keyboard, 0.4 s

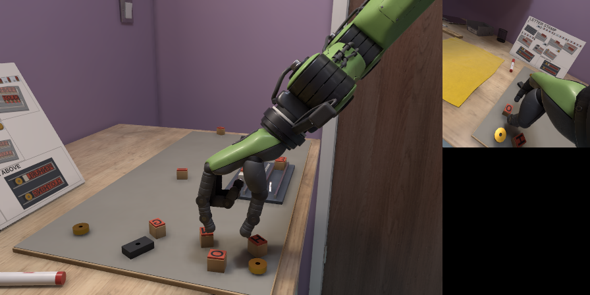R 9 246 448, -8 98 -19, -98 -5 17, 19, tips 15 23 124, 15 71 126, 6 43 74, -10 40 66. Base. Camera 320, 0 29 96, 100 0 0

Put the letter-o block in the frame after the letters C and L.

> a5 f6 s1 B 0 0 -0.1
